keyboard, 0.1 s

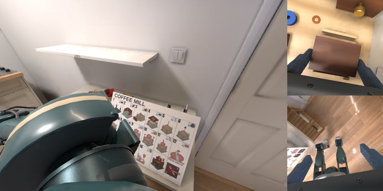R 382 139 -12, 0 100 0, 54 0 -84, 110. L -247 528 549, 16 91 37, 91 0 -41, 99. Base. Head 57 34. Camera 557, 0 56 83, 100 0 0

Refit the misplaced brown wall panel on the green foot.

L> x11
